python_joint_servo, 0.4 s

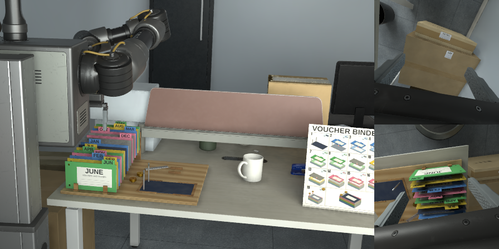R joints 108 16 -101 133 -74 8 -153, 370 -112 1014, 0 0 -100, 0 100 0, 110. L joints 118 32 -122 94 -72 22 149, 561 295 1062, 0 0 -100, 0 100 0, 110. Torso joints 767. Base. Camera -1283 -514 1489, 96 3 -27, 4 -100 3
right.servo_j([1.879, 0.273, -1.769, 2.328, -1.284, 0.139, -2.666])
right.gripper.move(0.110)
left.servo_j([2.062, 0.561, -2.127, 1.639, -1.265, 0.392, 2.593])
left.gripper.move(0.110)
torso.move(0.767)
base.move(0.000, 0.000, 0.000)

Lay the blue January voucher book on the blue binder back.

right.servo_j([1.880, 0.271, -1.769, 2.329, -1.285, 0.139, -2.664])
left.servo_j([2.063, 0.563, -2.127, 1.642, -1.264, 0.391, 2.594])
base.move(0.000, 0.000, -0.203)
